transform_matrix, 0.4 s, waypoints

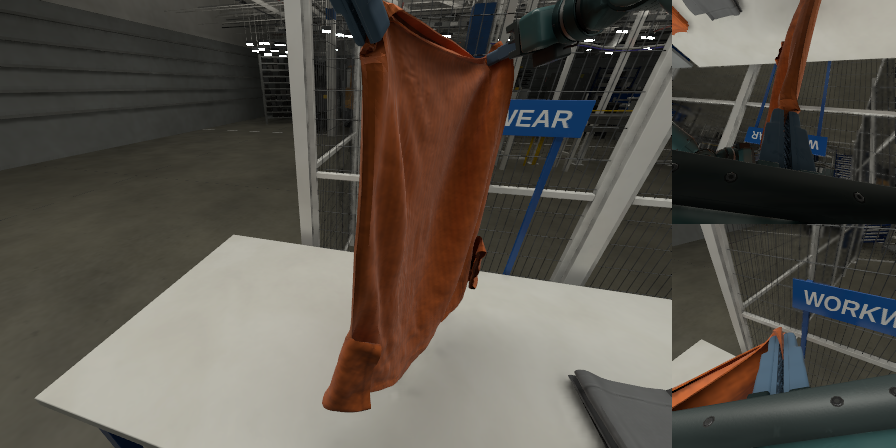R 693 -299 1503, 92 25 -29, 31 -93 20, 3. L 383 -26 1501, 46 -51 -73, 69 72 -7, 3. Base. Head 0 28. Camera 121 0 1456, 88 0 -47, 0 -100 0
right matrix: 0.221 0.310 0.925 0.693 0.273 -0.930 0.247 -0.299 0.936 0.198 -0.290 1.503; gripper: 0.003
left matrix: -0.562 0.689 0.457 0.383 0.467 0.721 -0.512 -0.026 -0.683 -0.074 -0.727 1.501; gripper: 0.003
base: 0.000 0.000 0.000
head: 0.001 0.488

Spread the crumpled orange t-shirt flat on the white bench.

right matrix: 0.220 0.310 0.925 0.693 0.273 -0.930 0.247 -0.298 0.936 0.198 -0.290 1.503; gripper: 0.001
left matrix: -0.562 0.689 0.458 0.383 0.466 0.721 -0.512 -0.025 -0.683 -0.074 -0.727 1.502; gripper: 0.000
base: -0.024 -0.068 0.084
